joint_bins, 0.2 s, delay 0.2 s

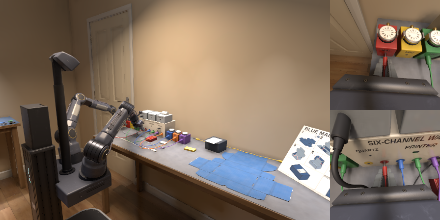R joints -25 61 14 62 -69 49 65, 681 73 46, 64 0 -77, 0 -100 1, 12. L joints 25 39 23 77 -47 29 14, 684 338 47, 64 0 -77, -1 -100 0, 12. Torso joints 370. Base. Camera -456 -1138 560, 75 63 -20, 64 -77 1

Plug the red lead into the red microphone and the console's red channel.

129 134 130 116 131 130 119 1 126 134 129 119 129 130 125 1 128 128 128 128
